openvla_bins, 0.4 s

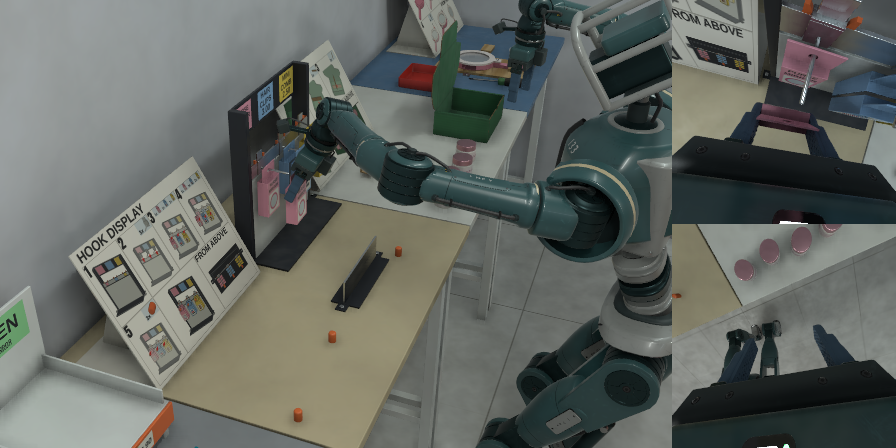R 441 -320 1989, -6 84 54, 52 -44 73, 79. L -86 -76 1796, -40 70 59, 34 -48 81, 57. Base. Camera 1056, 1 -86 -52

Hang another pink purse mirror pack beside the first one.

128 128 128 128 128 128 182 125 123 134 127 131 130 118 128 128 128
